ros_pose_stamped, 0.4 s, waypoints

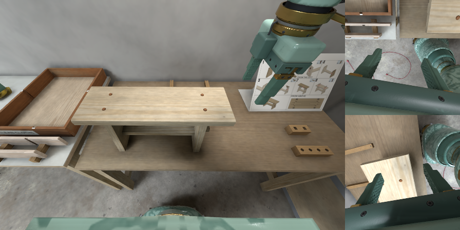R 400 -198 1128, 1 -1 -100, -100 1 -2, 77. L 368 404 1161, 1 0 -100, -22 -97 0, 77. Base. Head 0 52. Camera 156 0 1328, 61 0 -79, 0 -100 0
right_pose: {position: {x: 0.4001, y: -0.1984, z: 1.1283}, orientation: {x: -0.702, y: 0.712, z: -0.008, w: 0.003}}
right_gripper: {position: 0.0773}
left_pose: {position: {x: 0.3682, y: 0.4045, z: 1.1613}, orientation: {x: 0.994, y: -0.113, z: 0.008, w: 0.001}}
left_gripper: {position: 0.0770}
base: {forward: 0.0000, left: 0.0000, turn_left: 0.000}
head: {pan: 0.002, tilt: 0.908}

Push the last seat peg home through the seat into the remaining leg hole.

finished: true
